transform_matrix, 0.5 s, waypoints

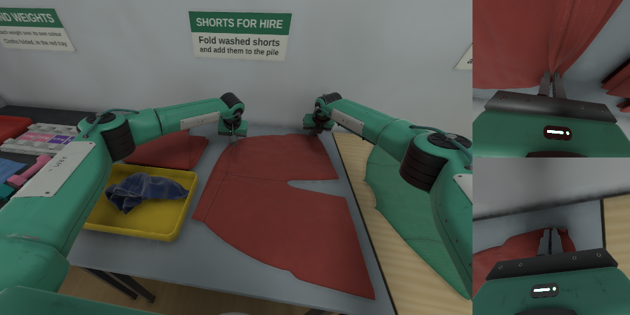R 892 -218 818, 40 0 -91, 1 -100 0, 3. L 779 120 817, 25 1 -97, -2 100 0, 7. Base. Head 9 43. Camera 138 12 1343, 72 11 -69, 15 -99 0
right matrix: 0.914 0.014 0.405 0.892 0.013 -1.000 0.004 -0.218 0.405 0.001 -0.915 0.818; gripper: 0.003
left matrix: -0.967 -0.023 0.254 0.779 -0.022 1.000 0.009 0.120 -0.254 0.003 -0.967 0.817; gripper: 0.007
base: 0.000 0.000 0.000
head: 0.149 0.753

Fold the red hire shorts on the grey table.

right matrix: 0.909 0.014 0.417 0.862 0.013 -1.000 0.005 -0.218 0.417 0.001 -0.909 0.867; gripper: 0.001
left matrix: -0.961 -0.020 0.278 0.760 -0.019 1.000 0.004 0.119 -0.278 -0.001 -0.961 0.848; gripper: 0.002
